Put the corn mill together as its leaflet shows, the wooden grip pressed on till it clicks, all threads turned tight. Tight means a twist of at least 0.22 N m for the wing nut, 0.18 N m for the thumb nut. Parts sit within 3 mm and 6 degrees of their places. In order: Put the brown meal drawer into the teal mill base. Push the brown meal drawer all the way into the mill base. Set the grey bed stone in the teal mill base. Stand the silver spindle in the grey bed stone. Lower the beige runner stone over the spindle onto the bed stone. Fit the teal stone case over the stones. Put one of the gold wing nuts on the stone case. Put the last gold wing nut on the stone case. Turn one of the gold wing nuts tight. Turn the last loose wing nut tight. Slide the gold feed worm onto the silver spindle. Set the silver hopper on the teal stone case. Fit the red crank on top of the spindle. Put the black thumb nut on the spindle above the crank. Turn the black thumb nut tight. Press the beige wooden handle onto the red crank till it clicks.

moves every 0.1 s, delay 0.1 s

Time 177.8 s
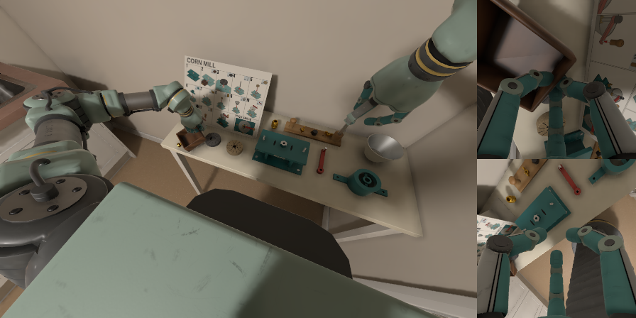C558 R576568320507595531494532405029t500477647i519511646m481511646e628531264 L455641379510595530480473594000t500505646i512495646m496496645e394568321

L476513532500469490500
L486522519501481494500
L495520507
hold
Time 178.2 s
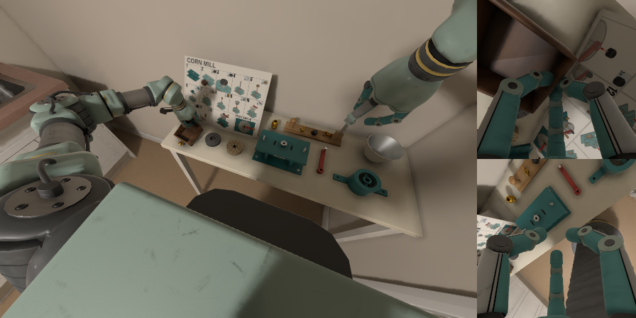C558 R576568320507595531494532405029t500477647i519511646m481511646e628531263 L446645392509594533443478579000t500505646i511495645m496496645e396573321

L500503499500500500500
L500500498
hold
hold
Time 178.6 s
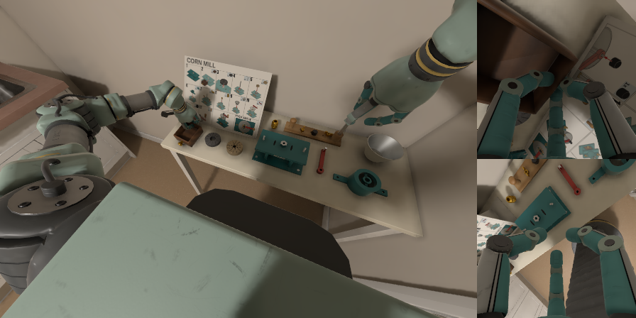C558 R576568320507595531494532405029t500477647i519511646m481511646e628531264 L446647392509594533442478578000t500505646i511495645m495497645e396573321

L501500499500500501500
L502501499499500503500
L503502499497500504500
L504503498496500505500
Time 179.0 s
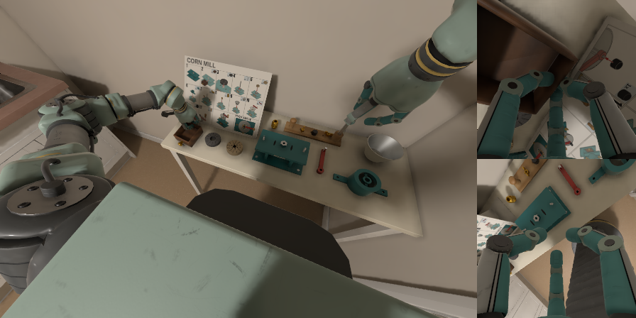C558 R576568320507595531494532405029t500477647i519511646m481511646e628531264 L446648392508594532442478579000t500505646i511495645m495497645e396574321

L504504498496500506500
L503504499496500506500
L503504499497500505500
L502505499498500504500
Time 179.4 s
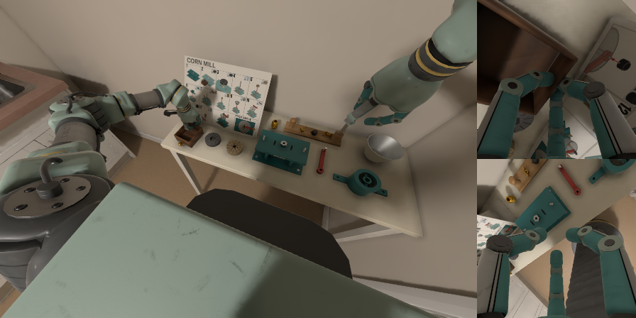C558 R576568320507595531494532405029t500477647i519511646m481511646e628531263 L447650392501596526444479580000t500505646i511495645m495497645e401574325

L502505498499500503500
L502505498
L500498498500500500500
L500498499500500500500
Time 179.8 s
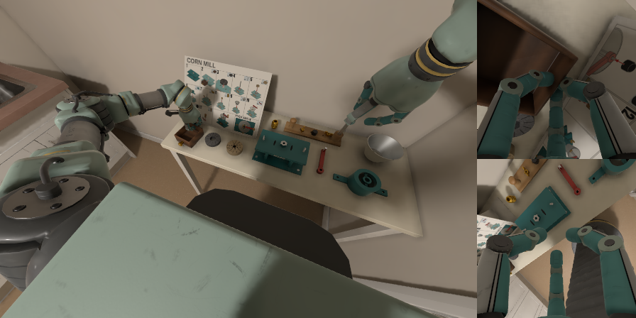C558 R576568320507595531494532405029t500477647i519511646m481511646e628531264 L447651392499597525445478580000t500505646i511495645m495497645e403575326

L500498499
hold
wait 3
Lt500480485i475513481m523514479
L501498499t500497494i490505493m506504492
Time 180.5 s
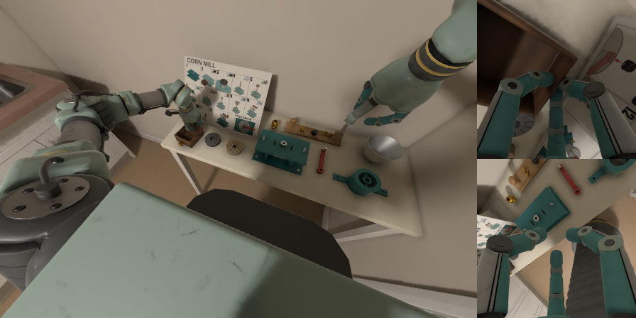C558 R576568320507595531494532405029t500477647i519511646m481511646e628531264 L447651392499597525445479581000t500505646i511495645m495497645e403574326

Lt500516499i507495500m487493500
Lt500520501i512491502m482489502
Lt500521502i513489503m483489503
Lt500512501i509493502
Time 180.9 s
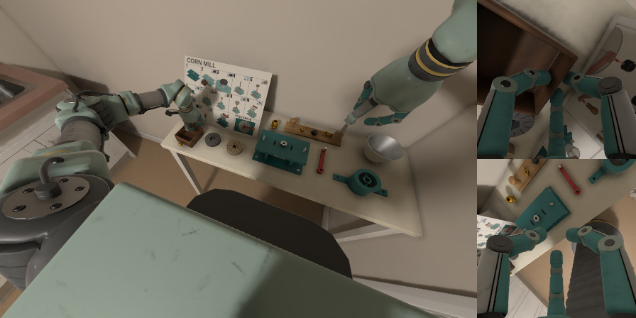C558 R576568320507595531494532405029t500477647i519511646m481511646e628531263 L447651392499597525445479580024t500521646i518490645m484491645e403574326

Lt500504500i503498501
Lt500499500
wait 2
L500493498
L500485498
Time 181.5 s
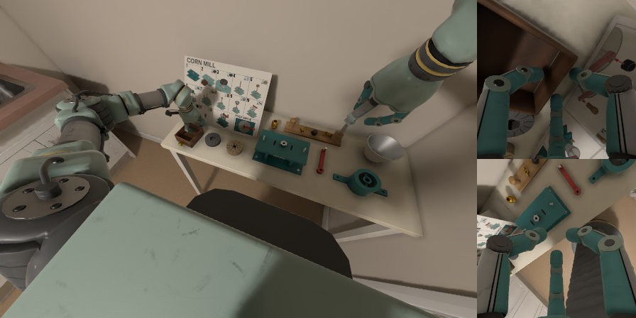C558 R576568320507595531494532405029t500477647i519511646m481511646e628531264 L447651392499597525445478580038t500527646i524486647m476486646e403574326

L499475496499503500500
L498468493498507500500
L494468487494517500500
L489473480491528499500
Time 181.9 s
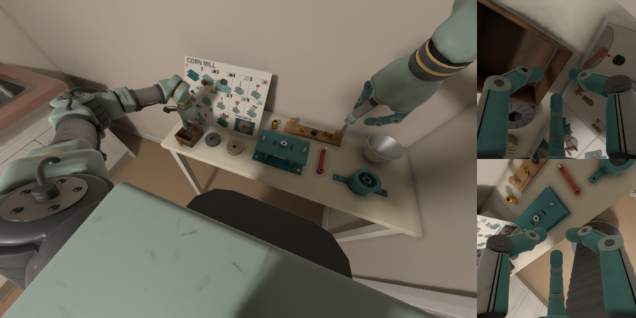C558 R576568320507595531494532405029t500477647i519511646m481511646e628531263 L447645391500597524447479582038t500527646i523486647m476486646e401571325

L484479474488537497500
L482483470488541495500
L482484469489543493500
L482485469490544492500
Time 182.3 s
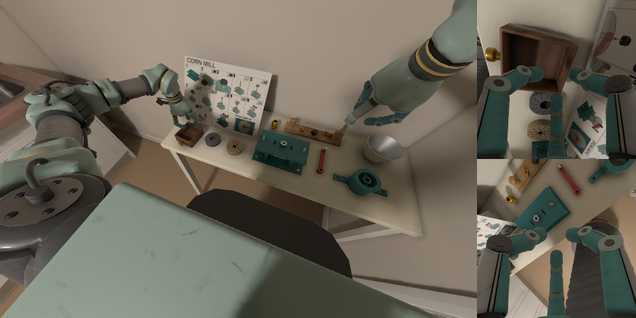C558 R576568320507595531494532405029t500477647i519511646m481511646e628531264 L443638384508599512478490597038t500527646i523486647m476486646e395565322

L482485469491544490500
L482486469493544488500
L485493473494538488500
L489505479496530490500
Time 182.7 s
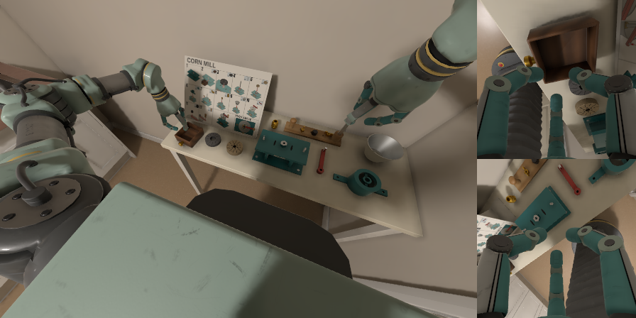C558 R576568320507595531494532405029t500477647i519511646m481511646e628531264 L436633373521597493531500595038t500527646i523486647m476486646e388561317

L493511486498519493500
hold
hold
L500500498
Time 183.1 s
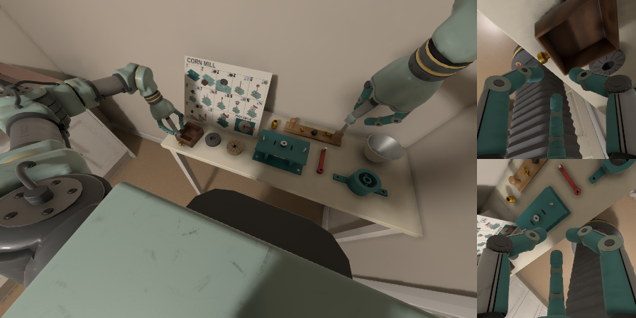C558 R576568320507595531494532405029t500477647i519511646m481511646e628531264 L434636369526595485551499586038t500527646i523486647m476486646e387562316

hold
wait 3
L502498498
L503498498
hold
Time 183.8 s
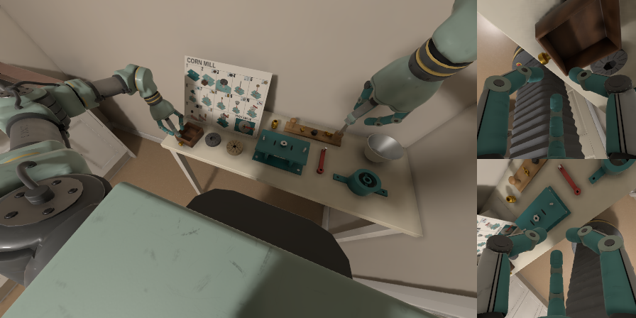C558 R576568320507595531494532405029t500477647i519511646m481511646e628531264 L434636368526595485551499586038t500527646i523486647m476486646e387562316

hold
hold
L500500498
L500510498499499500500
L500521498499498500500
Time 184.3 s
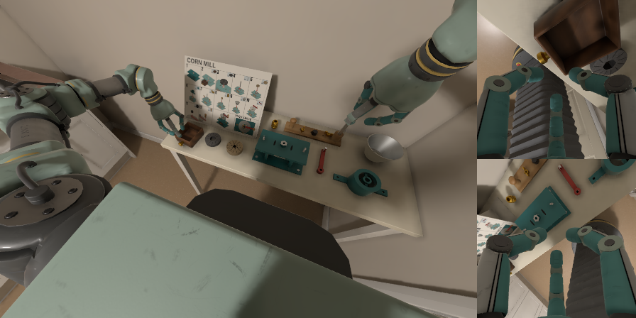C558 R576568320507595531494532405029t500477647i519511646m481511646e628531264 L434636368526595485551499586038t500527646i523486647m476486646e387562316

L501529498
L501531498
L501529498
L501524498
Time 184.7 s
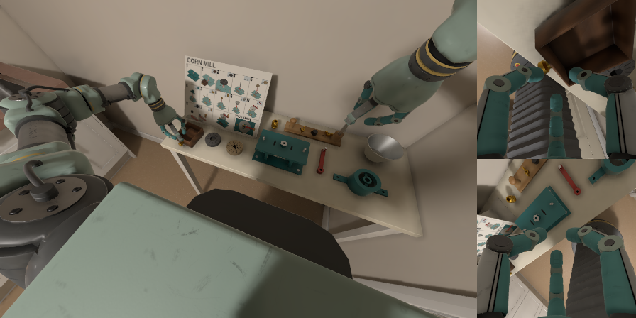C558 R576568320507595531494532405029t500477647i519511646m481511646e628531264 L434644368527595484550500587038t500527646i523486647m476486646e389566317

L500515499
L500507499
hold
hold
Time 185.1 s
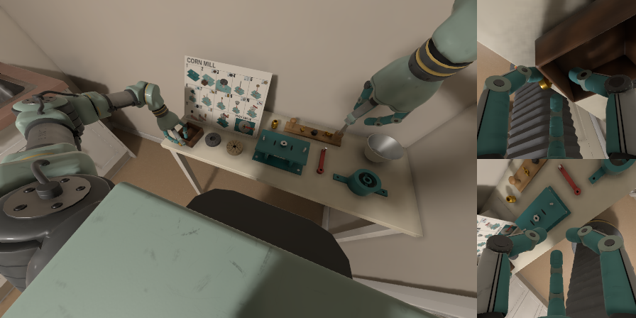C558 R576568320507595531494532405029t500477647i519511646m481511646e628531263 L434651368527595484550500587038t500527646i523486647m476486646e390569317

hold
Lt500496500i496502500m503502500
Li495503500
Lt500495500m504502500
Lt500496500i495503500m504502500
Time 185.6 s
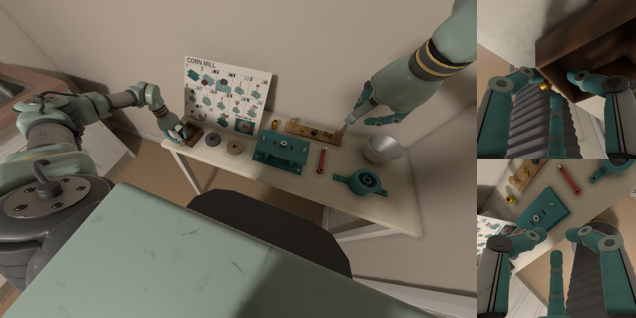C558 R576568320507595531494532405029t500477647i519511646m481511646e628531264 L434651368527595485550500587032t500523646i520488647m478487646e391569317

Lt500496500i495503499m504502500
Lt500496500m504502500
Lt500496500i495503500m504502500
Lt500496500m504502500
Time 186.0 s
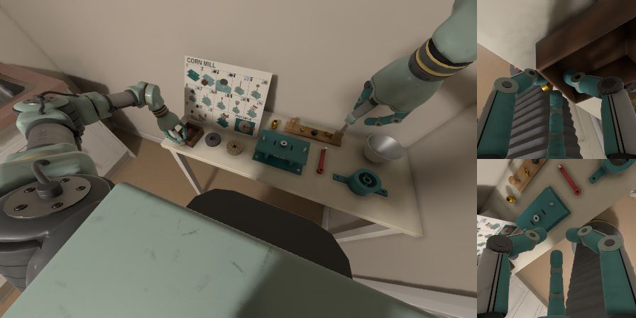C558 R576568320507595531494532405029t500477647i519511646m481511646e628531264 L434651368527595485550500587021t500518646i515491646m483490646e391569317

Lt500496500i496502500m504502500
Lt500496500i495503500m504503500
Lt500496500i495503500m499500500
Lt500496500i495503500m499500500
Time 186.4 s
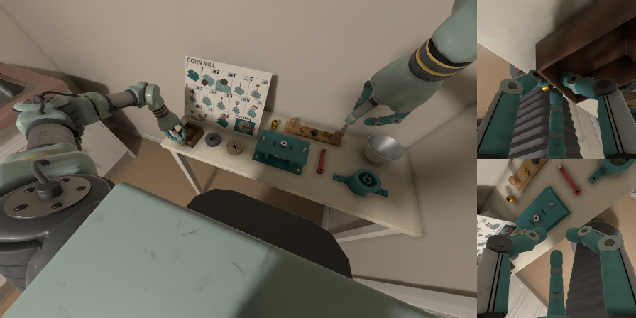C558 R576568320507595531494532405029t500477647i519511646m481511646e628531264 L434651368527595485550500587013t500514646i512494647m486492647e391569317

Lt500501500i494503499
Lt500501500i494504499
Lt500494497i493505495m507503497
Lt500483492i481511486m520510489
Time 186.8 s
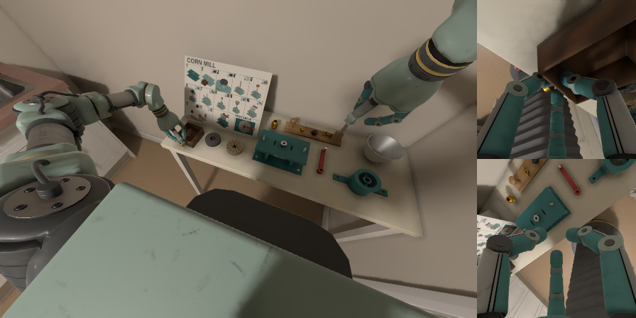C558 R576568320507595531494532405029t500477647i519511646m481511646e628531264 L434651368527595485550500587011t500514647i508495648m484493647e391569317

Lt500479489i477514481m525512484
hold
L501497498i477515481m523511485
L501489498
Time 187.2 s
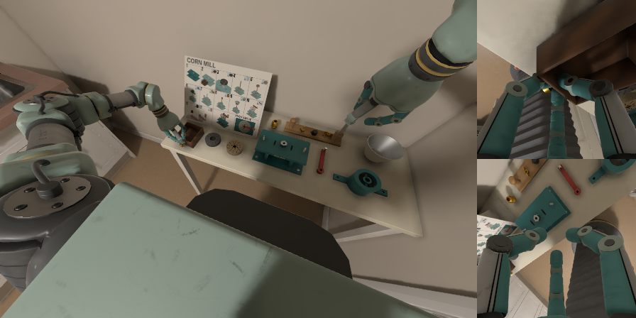C558 R576568320507595531494532405029t500477647i519511646m481511646e628531263 L434651368527595484550500587006t500510646i507494647m487494645e391569317

L501481496
L505475484500499500500
L511474469
L525480453500498500500t500480487i474517478m525512482
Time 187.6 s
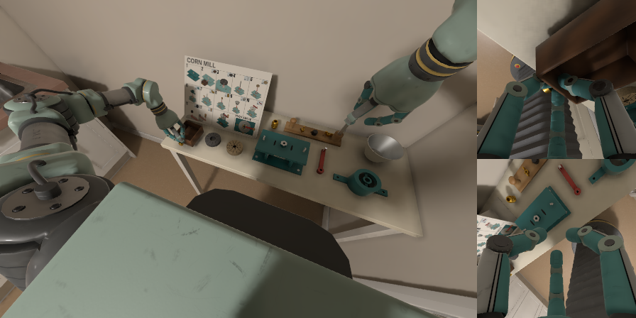C558 R576568320507595531494532405029t500477647i519511646m481511646e628531263 L436645364527595484549501587006t500510646i507494647m487495645e387566315

L538486443501498500500t500478486i472518475m528514480
L552492442500497500500t500476484i470519472m530515477
L561495445500497500500
L568497450500497499500
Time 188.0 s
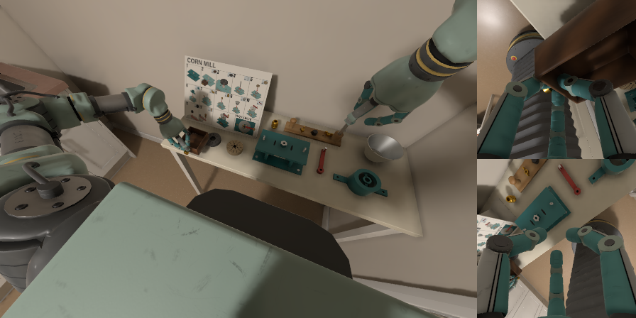C558 R576568320507595531494532405029t500477647i519511646m481511646e628531264 L450642347527595486547500588006t500509645i507494647m487495645e384564311

L571498453500497499500e523516521
L572498456500497499500e531519527
L573498457500497500500
L574498459500497500500
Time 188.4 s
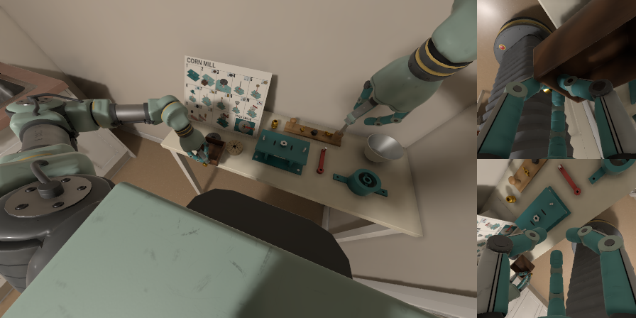C558 R576568320507595531494532405029t500477647i519511646m481511646e628531264 L470642334527595486544500590006t500509645i506494647m486496645e389568316

L575498461500497499500
L577498465500497499500
L578498467500497499500
L579498470500497499500
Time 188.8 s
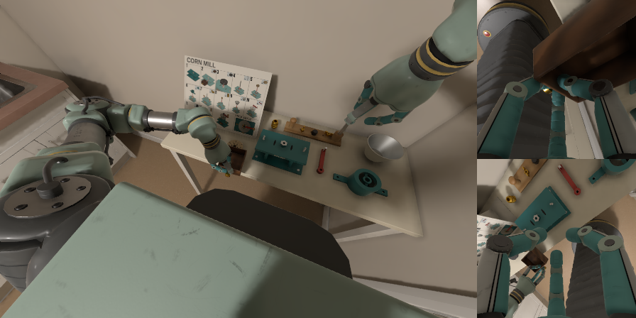C558 R576568320507595531494532405029t500477647i519511646m481511646e628531264 L494642322528595487542500591006t500509645i506494647m486496645e405577326

L579498473500497500500
L580498475500497500500
L577500477
L561508482501498499500
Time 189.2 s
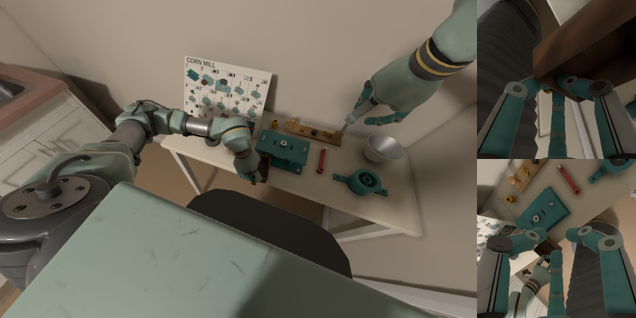C558 R576568320507595531494532405029t500477647i519511646m481511646e628531264 L520642314528595487539501592006t500509645i506494647m486496645e431586335

L541516488
L521515493
L508509496
L501503498500500500500
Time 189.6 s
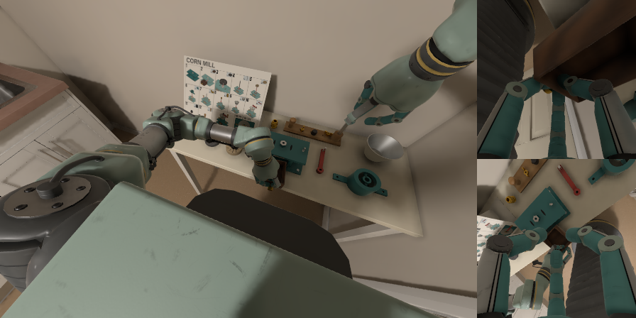C558 R576568320506595531494532405029t500477647i519511646m481511646e627531264 L533646310529595489538500593006t500509645i506494647m486496645e448592335

hold
hold
hold
hold
hold
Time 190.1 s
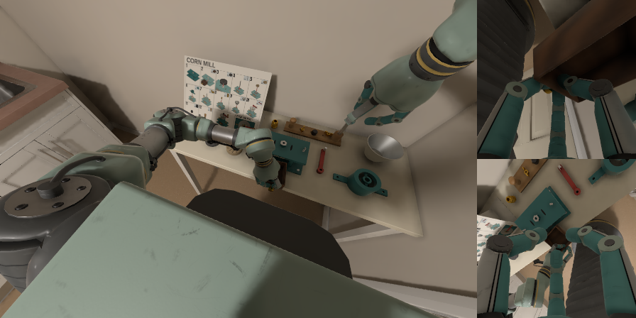C558 R576568320507595531494532405029t500477647i519511646m481511646e628531264 L534647310528595488537500593006t500509645i506494647m486496645e449592335

L498498500
hold
hold
hold
hold
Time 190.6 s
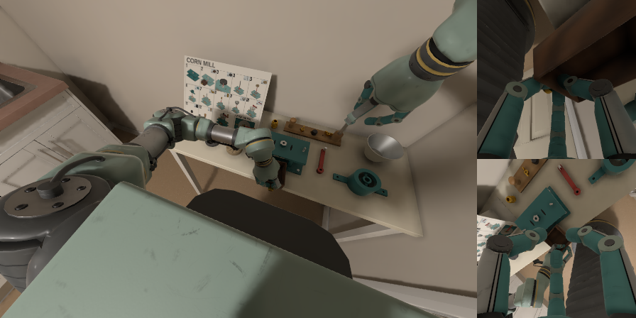C558 R576568320507595531494532405029t500477647i519511646m481511646e627531264 L533647310529595488538500593006t500509645i506494647m486496645e449592335

L499499500
L500500503499502499500
L500501505498503498500
L501501506498504497500
L501502506498505497500
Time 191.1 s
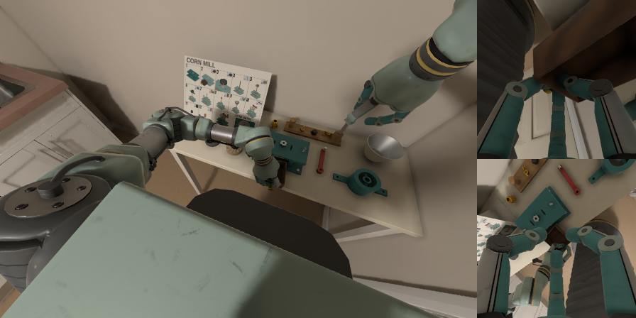C558 R576568320506595531494532405029t500477647i519511646m481511646e627531264 L533647311529595486539501592006t500509645i506494647m486496645e448592335

L501502506498505497500
L501501506498504497500
L502500507499503498500
L502499506
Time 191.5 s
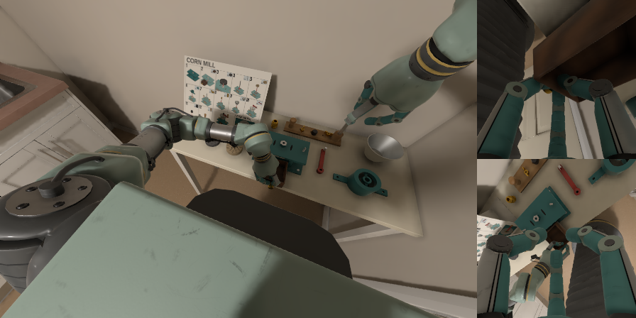C558 R576568320507595531494532405029t500477647i519511646m481511646e627531264 L534648313531593482544502590006t500509645i506494647m486496645e446593334

L503499504
L504499501
L504499501500501500500
L502498503500502500500
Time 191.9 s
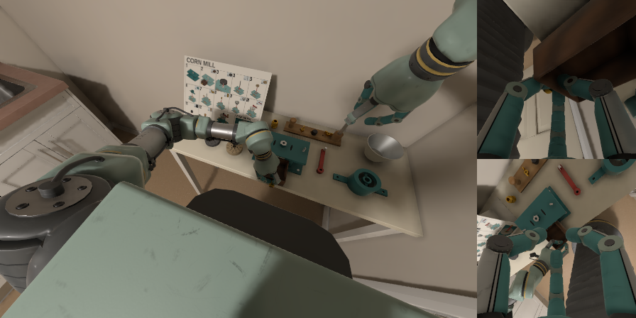C558 R576568320507595531494532405029t500477647i519511646m481511646e627531264 L536649315532593482545502589006t500509645i506494647m486496645e447593334

L499498506500503499500
L498498507500504499500
L497498507500504499500
L497498506501504500500
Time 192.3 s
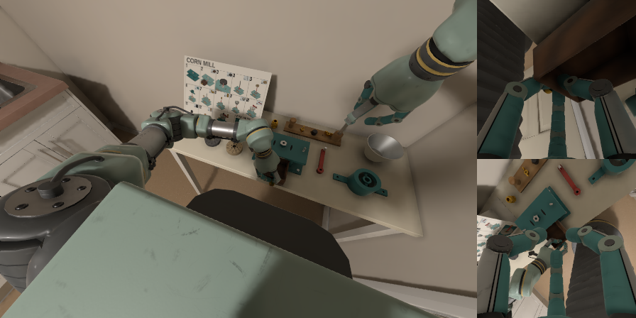C558 R576568320506595531494532405029t500477647i519511646m481511646e627531264 L536648317531593480548502588006t500509645i506494647m486496645e447592335

L497498505
hold
L498499501500501500500
L499499499
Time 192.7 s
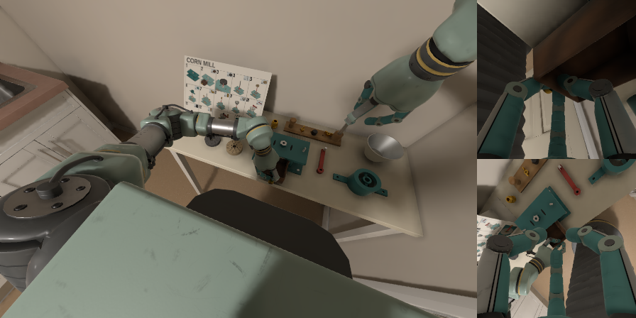C558 R576568320507595531494532405029t500477647i519511646m481511646e627531264 L535648318531593480551502586006t500509645i506494647m486496645e447591335

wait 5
L499499498
hold
hold
hold
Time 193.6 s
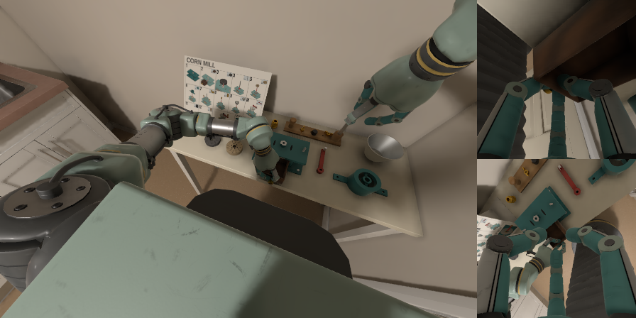C558 R576568320507595531494532405029t500477647i519511646m481511646e627531264 L535649318531593479551502586006t500509645i506494647m486496645e447591335

L501499505
L504499511
L507499517
L508500521
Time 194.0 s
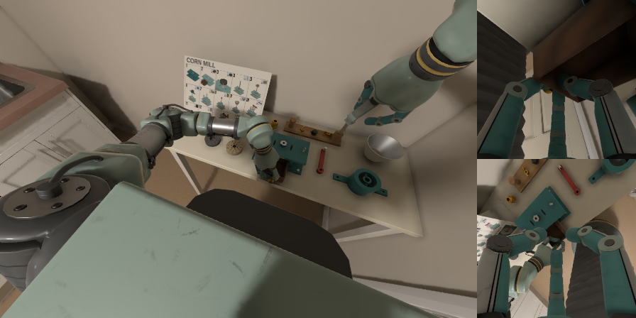C558 R576568320507595531494532405029t500477647i519511646m481511646e628531264 L536649320531593479551502586006t500509645i506494647m486496645e447591335

L508500520
L506499517
L504498511
hold
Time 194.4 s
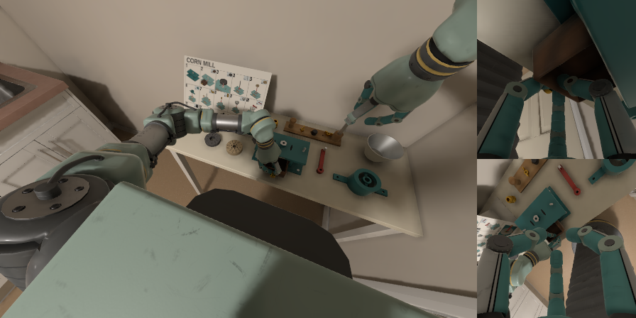C558 R576568320507595531494532405029t500477647i519511646m481511646e627531264 L538649327530593479551502586006t500509645i506493647m486496645e450590336

hold
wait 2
L499499499t500480487i473518476m528513480
Lt500490494i486511488m518507490
Lt500502500i501502498m505499499
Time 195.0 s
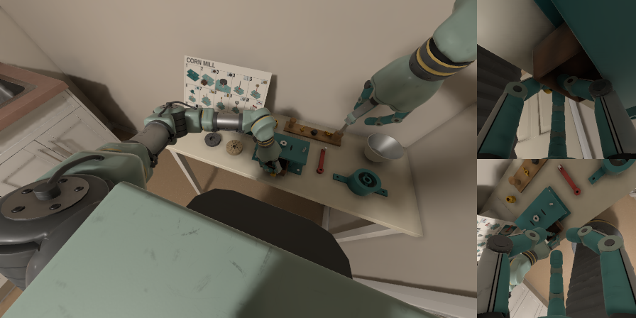C558 R576568320507595531494532405029t500477647i519511646m481511646e627531264 L539649328531593480551502586006t500509645i506493647m486496645e450589336

Lt500506501i508499500m500496501
Lt500506501i508498500
Lt500506501i508498501m498496502
Lt500502501i506499501
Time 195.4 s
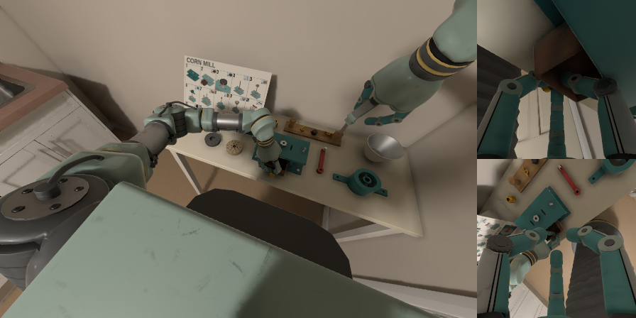C558 R576568320507595531494532405029t500477647i519511646m481511646e627531264 L539649328531593480551502586014t500515646i512492646m487493646e450589336

Lt500501500i502500500m499498501
L500494500i499500500m500500499
L499487499m500501500
L499480496503505501500m500501500
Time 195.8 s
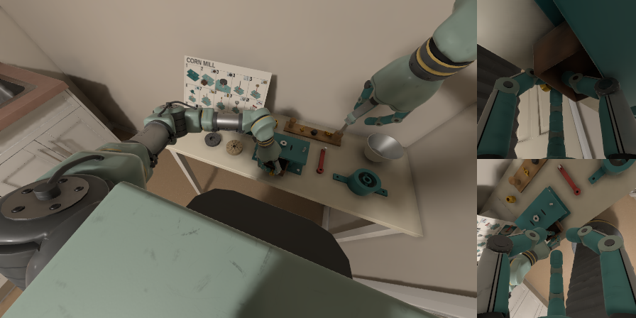C558 R576568320507595531494532405029t500477647i519511646m481511646e627531264 L539648328531593480551502586018t500517646i515492647m486491647e450589336

L498479490510513502500t500499500
L497482485517522504500
L497489480521529506500
L497494479522532508500
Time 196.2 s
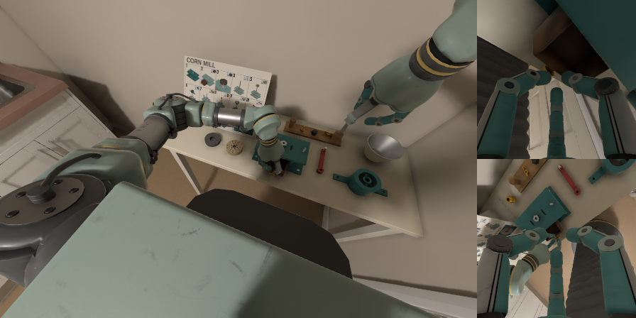C558 R576568320507595531494532405029t500477647i519511646m481511646e628531264 L538642324524596488567492574016t500516646i514492647m486492647e454581339

L497497478521534509500
L497499479520534511500
L496501480520534512500
L497508483519534514500
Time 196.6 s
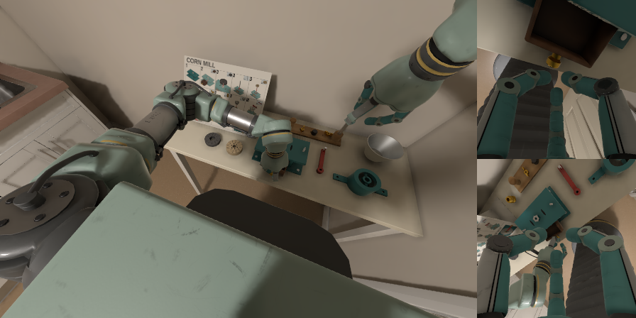C558 R576568320507595531494532405029t500477647i519511646m481511646e627531264 L537642318512599505590487541016t500516646i514492647m486492647e465572342

L498516488517533514500
L500521496514529514500
L503521506511523512500
L505516514507515508500
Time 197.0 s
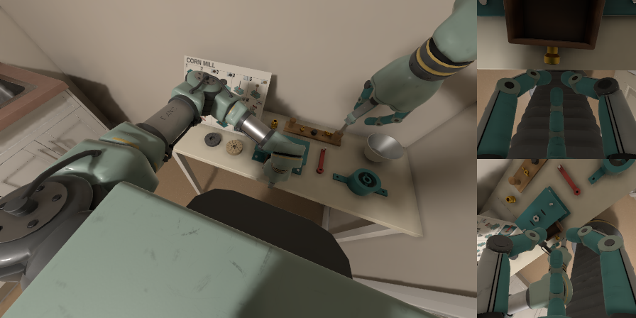C558 R576568320506595531494532405029t500477647i519511646m481511646e627531264 L536648316502598518599496510016t500516646i514492647m486492647e477568340

L508509521504509504500
L508503525
L509500526
L508499525500500500500
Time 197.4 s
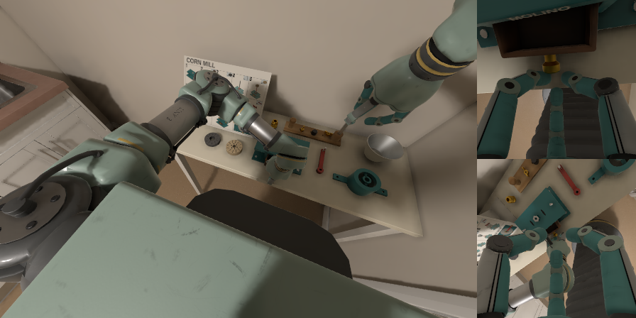C558 R576568320506595531494532405029t500477647i519511646m481511646e627531264 L539651324499597523600502499016t500516646i514492646m486492647e482567339

L508498522
L506498516
L503498509
hold
